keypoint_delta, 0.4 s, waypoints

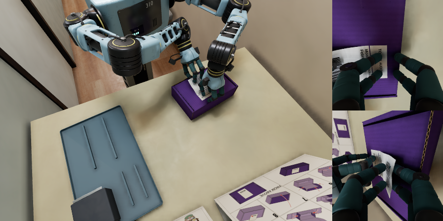R 118 599 486, 38 70 -60, -36 71 61, 5, tips 19 -10 131, 19 11 131, -19 10 131, -19 -10 130. L 169 613 406, 4 100 -7, 53 -8 -85, 21, tips 19 19 131, 19 -18 130, -19 -18 130, -19 19 131. Base. Camera 706, -3 88 47, 100 3 0

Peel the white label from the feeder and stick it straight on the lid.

R501500499508481484489519517t500490500i500516499m500511500r500490501 L500511499507500493499502505t500500500i500493504m500494503r500500500
